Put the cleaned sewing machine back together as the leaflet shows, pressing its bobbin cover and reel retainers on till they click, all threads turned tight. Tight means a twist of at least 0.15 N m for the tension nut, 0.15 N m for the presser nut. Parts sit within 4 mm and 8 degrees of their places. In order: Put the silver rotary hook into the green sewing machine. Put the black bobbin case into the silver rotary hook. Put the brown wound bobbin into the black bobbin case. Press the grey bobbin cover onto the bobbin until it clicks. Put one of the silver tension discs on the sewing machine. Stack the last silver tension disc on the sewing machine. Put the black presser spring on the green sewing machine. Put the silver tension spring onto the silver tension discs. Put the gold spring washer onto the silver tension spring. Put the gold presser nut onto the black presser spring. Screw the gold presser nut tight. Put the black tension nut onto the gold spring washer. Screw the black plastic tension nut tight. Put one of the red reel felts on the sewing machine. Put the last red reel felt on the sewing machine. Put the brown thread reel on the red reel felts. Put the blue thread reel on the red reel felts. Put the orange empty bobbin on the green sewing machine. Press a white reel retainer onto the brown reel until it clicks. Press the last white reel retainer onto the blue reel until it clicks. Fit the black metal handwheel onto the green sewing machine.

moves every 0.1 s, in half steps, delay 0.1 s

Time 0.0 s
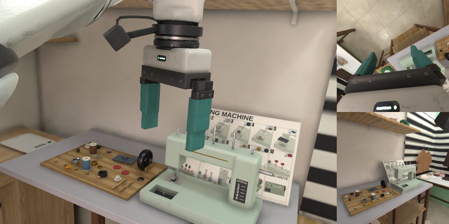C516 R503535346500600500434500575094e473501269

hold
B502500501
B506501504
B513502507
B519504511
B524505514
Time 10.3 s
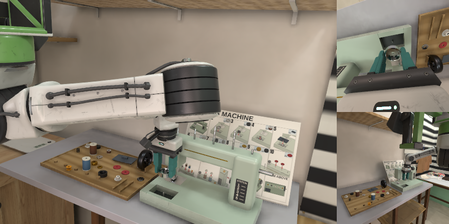C516 R504606446504600508413500549042e511521360

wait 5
R499498502
hold
hold
R500500500
hold
R500504500
R500526500
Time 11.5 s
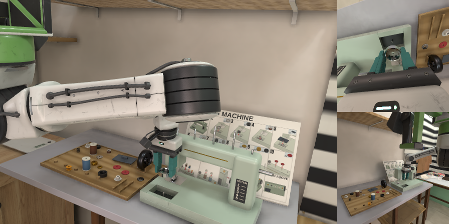C516 R504606447504600508413500549042e511521361

R498552499
R498568499
R498570499e507546513
R500556500
R500540500
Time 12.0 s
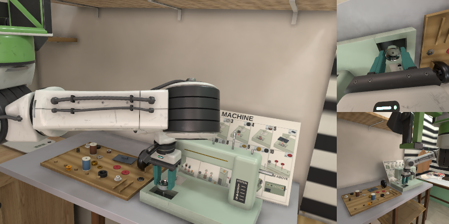C516 R504619447504600508413500549042e512530362

R501530498
R500528500
R500516500
hold
hold
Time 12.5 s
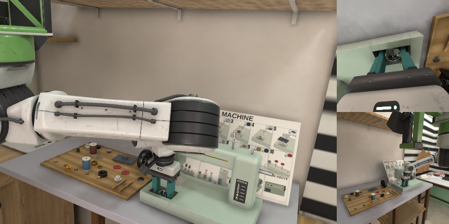C516 R504627447504600508413500549042e513536363

hold
hold
hold
hold
hold
hold
hold
hold
R500500500500500500510
R500500500500500500508
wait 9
R499498497
hold
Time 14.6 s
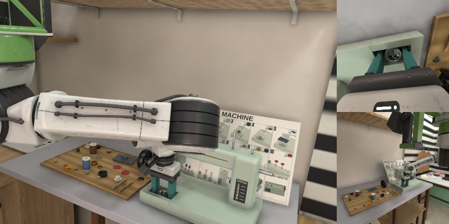C516 R504627447504600508413500549050e513536363

hold
R500494500500500500494
R500470500
R498440504
R489414508
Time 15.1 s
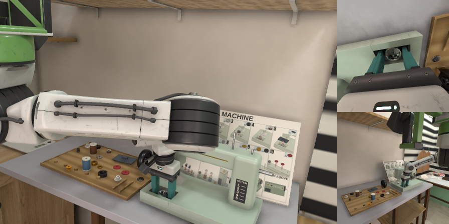C516 R504625446504600508413500549050e513534362

R479402514500498500500e492428507
R465400520e490426519
R450410530498498499500e491438534
R431440540497498501500e497462548
R414474549499496502500e500482568
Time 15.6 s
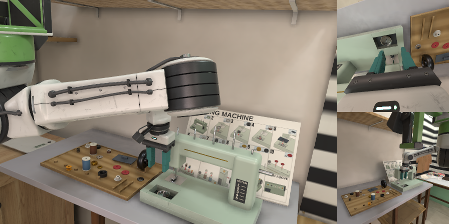C516 R497601451505600508413501549044e511518365

R409508551
R409530551500498500500
R412544550500498500500
R412548550500496500500e494536596
R412548550e488538598
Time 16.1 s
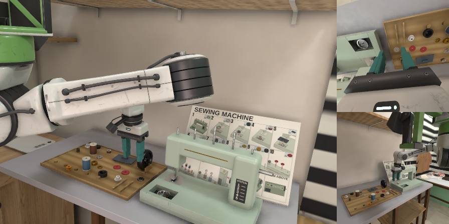C516 R474603464505600507411501546044e511520387

R412546550502498501500e478542600
R414548549502498501500
R419548545
R434542537500498500500
R454534527
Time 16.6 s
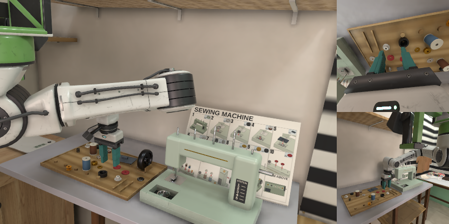C516 R451616477504600508411500545044e505532413

R475518514
hold
hold
R500500500
hold
hold
